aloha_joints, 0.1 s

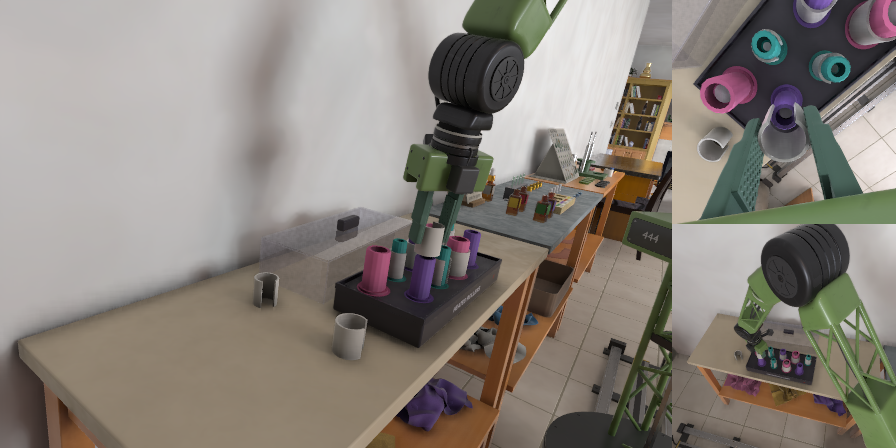R joints -6 39 113 -17 28 103, 784 45 133, 1 -14 -99, -99 -13 0, 37. Torso joints 654. Base. Camera 1114 600 332, -30 -91 -29, -95 28 11
[-0.107, 0.684, 1.979, -0.291, 0.497, 1.804, 0.35, 0.654, 0.000, 0.000, 0.000]

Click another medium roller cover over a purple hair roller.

[-0.107, 0.695, 1.981, -0.298, 0.484, 1.812, 0.26, 0.654, 0.000, 0.000, 0.000]
